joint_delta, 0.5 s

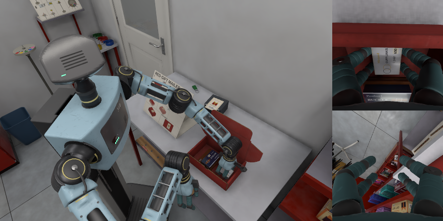R joints 55 39 -72 121 -131 106 170, 411 -137 165, 22 -18 -96, 14 98 -15, 40, tips 18 -28 131, 19 28 131, -19 28 131, -19 -28 131. L joints 67 5 -95 38 -100 68 -89, 568 92 17, 0 0 -100, -57 -82 0, 43, tips 19 28 131, 19 -31 131, -19 -31 131, -19 29 131. Torso joints 798. Base. Camera 446 -462 991, -19 69 -70, 98 19 -8

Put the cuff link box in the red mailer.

R500500500500500500500499t500500500i500500501m500500500r500500500 L500499500497501500498521t500511500i500489500m500491500r500510500 B500500500
